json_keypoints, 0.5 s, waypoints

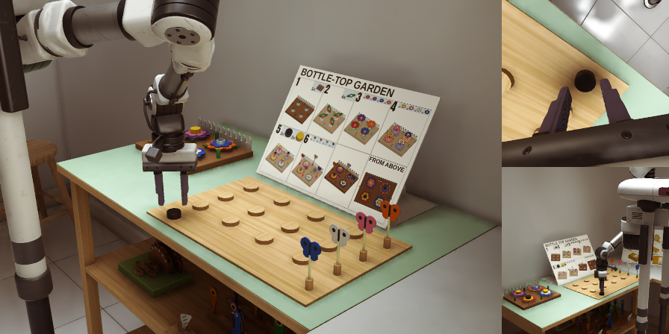R 493 -114 49, 1 -1 -100, -61 80 -2, 39. Base. Camera -360 -993 601, 73 57 -37, 61 -79 0
{"arm": {"points": [491.8, -112.2, 168.5, 511.1, -137.5, 49.1, 475.1, -90.2, 48.0]}, "base": [0.0, 0.0, 0.000]}

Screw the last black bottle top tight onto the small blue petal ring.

{"arm": {"points": [491.6, -113.4, 142.8, 510.2, -137.9, 23.1, 474.2, -90.6, 22.6]}, "base": [-0.1, -0.1, 0.000]}
